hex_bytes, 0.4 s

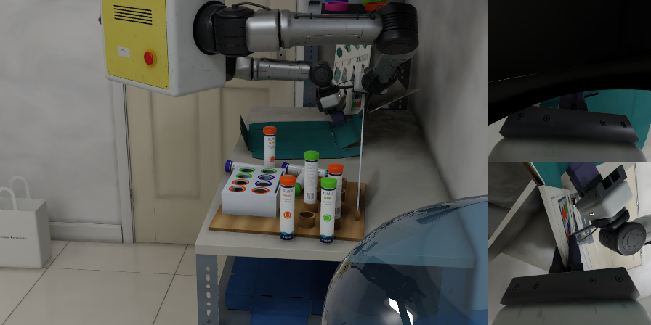R 361 490 2039, -13 40 91, -99 -13 -9, 3. L 308 619 2101, 37 93 -9, -26 1 -96, 0. Base. Camera 1528, 0 34 94, 100 0 0

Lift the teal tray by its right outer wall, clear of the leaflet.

800800800800800800FFF82281F804800800800FEC800800800
